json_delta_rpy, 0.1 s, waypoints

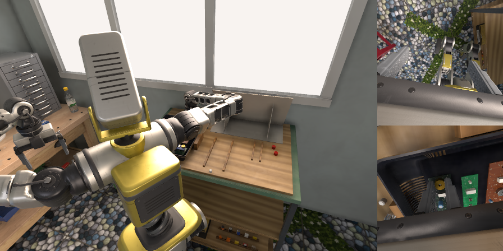R 364 -484 54, 0 0 -100, -55 83 0, 18. L 290 229 278, 0 0 -100, 0 -100 0, 110. Base. Camera -480 136 768, 68 -48 -56, -60 -80 -5

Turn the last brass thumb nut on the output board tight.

{"right": {"position": {"x": 0.0, "y": -0.2, "z": 1.0}, "grip": 0.12}, "left": {"position": {"x": -0.5, "y": 0.2, "z": 0.9}, "rotation": {"roll": 0.1, "pitch": -0.4, "yaw": -0.4}}}
